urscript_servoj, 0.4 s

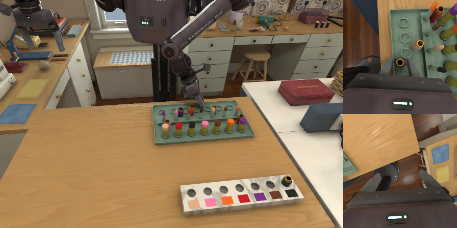R joints -16 140 24 106 -73 45 132, 445 -323 1183, 0 0 -100, 0 -100 0, 110. L joints 114 20 -139 128 -73 3 105, 309 250 920, -7 48 -88, 99 14 0, 41. Torso joints 771. Base. Camera 1072 242 1500, -74 -13 -66, -18 98 1
servoj([-0.2816, 2.4450, 0.4246, 1.8576, -1.2692, 0.7848, 2.3054]) # right
rq_move(0) # right
servoj([1.9861, 0.3553, -2.4272, 2.2422, -1.2706, 0.0472, 1.8322]) # left
rq_move(161) # left
set_torso([0.771])
set_base([0.000, 0.000, 0.0000])

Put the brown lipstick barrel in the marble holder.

servoj([1.9875, 0.3553, -2.4259, 2.2420, -1.2722, 0.0508, 1.8310]) # left
rq_move(253) # left
set_base([0.000, 0.000, -0.0003])
